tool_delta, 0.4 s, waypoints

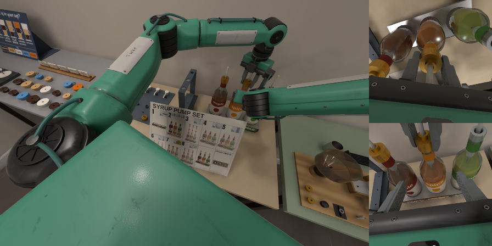R 266 403 426, 26 60 76, 95 1 -32, 90. L 295 397 513, 0 100 0, 70 0 -72, 36. Base. Head 35 54. Camera 693, 0 82 58, 100 0 0

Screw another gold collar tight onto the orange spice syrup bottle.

R500500500 L501500501499501606464
